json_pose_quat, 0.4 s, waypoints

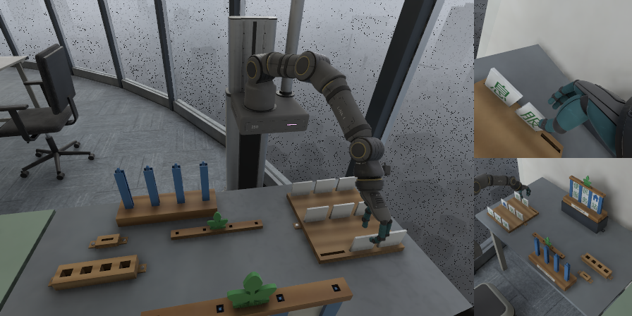R 682 161 99, 1 -2 -100, 100 1 1, 32, tips 12 17 105, 17 62 106, 3 61 106. Base. Camera 1049 -266 625, -81 14 -57, 16 99 2
{"arm": {"position": [0.682, 0.161, 0.099], "rotation": [0.011, 0.704, 0.710, -0.006], "gripper": 0.032, "thumb": [0.012, 0.017, 0.105], "index": [0.017, 0.062, 0.106], "middle": [0.003, 0.061, 0.106]}, "base": [0.000, 0.000, 0.000]}

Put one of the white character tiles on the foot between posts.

{"arm": {"position": [0.683, 0.161, 0.093], "gripper": 0.025, "thumb": [0.013, 0.022, 0.105], "index": [0.017, 0.057, 0.106], "middle": [0.004, 0.057, 0.105]}}
